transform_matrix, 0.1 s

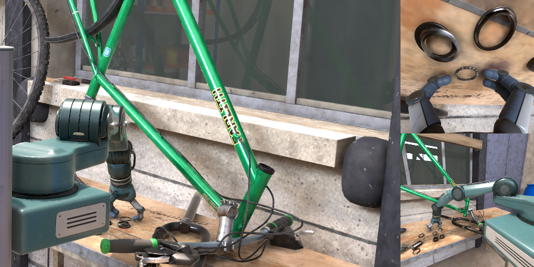R 610 345 3, 31 16 -94, -35 94 4, 49, tips 0 -32 109, 10 31 109, -10 31 110. Camera -670 -1009 604, 75 64 -18, 66 -75 6
matrix: -0.883 -0.347 0.315 0.610 -0.312 0.937 0.157 0.345 -0.350 0.041 -0.936 0.003; gripper: 0.049; thumb: 0.000 -0.032 0.109; index: 0.010 0.031 0.109; middle: -0.010 0.031 0.110

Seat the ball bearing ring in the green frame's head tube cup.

matrix: -0.884 -0.347 0.315 0.610 -0.312 0.937 0.155 0.344 -0.349 0.039 -0.936 0.001; index: 0.010 0.032 0.111; middle: -0.010 0.031 0.109
